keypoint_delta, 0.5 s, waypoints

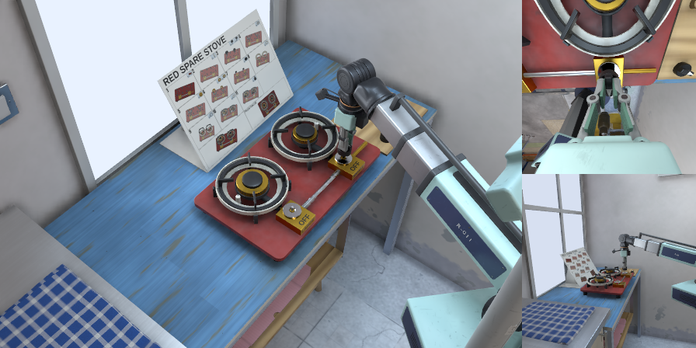R 225 1107 1077, 0 100 0, 63 0 78, 11. Base. Camera 1241, 0 75 66, 100 0 0

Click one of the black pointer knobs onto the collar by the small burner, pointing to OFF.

R500521500507500508493500491 B500500500
